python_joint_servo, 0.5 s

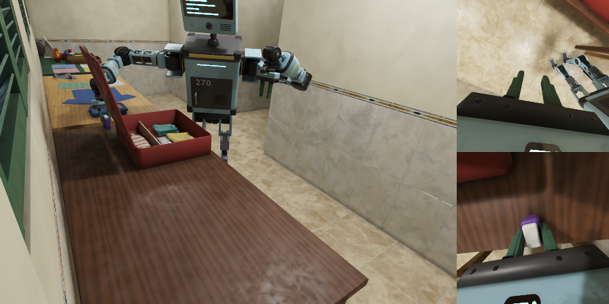R joints 99 103 -102 99 99 -59 -49, 311 -608 54, 16 13 -98, 64 -77 0, 32. L joints 96 60 -48 119 97 -115 17, 407 306 295, 5 -5 -100, -65 -76 1, 36. Torso joints 458. Base. Camera 1814 135 654, -89 0 -45, -3 100 6
right.servo_j([1.725, 1.797, -1.780, 1.719, 1.724, -1.027, -0.847])
right.gripper.move(0.032)
left.servo_j([1.667, 1.042, -0.834, 2.073, 1.693, -2.010, 0.303])
left.gripper.move(0.036)
torso.move(0.458)
base.move(0.000, 0.000, 0.000)

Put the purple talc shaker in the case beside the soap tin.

right.servo_j([1.740, 1.837, -1.686, 1.758, 1.723, -1.133, -0.829])
right.gripper.move(0.029)
